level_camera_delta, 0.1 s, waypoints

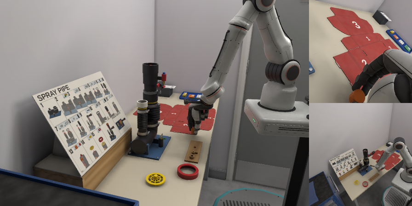R 215 532 1160, -1 100 4, -14 -4 99, 21, tips 21 45 176, 34 86 178, 9 88 177, -14 59 81, -31 59 73. Base. Camera 586, 0 32 95, 100 -1 0

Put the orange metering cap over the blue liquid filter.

R500500500500500500486t504531489i497483494m500486494r500502499l500500499 B500500500
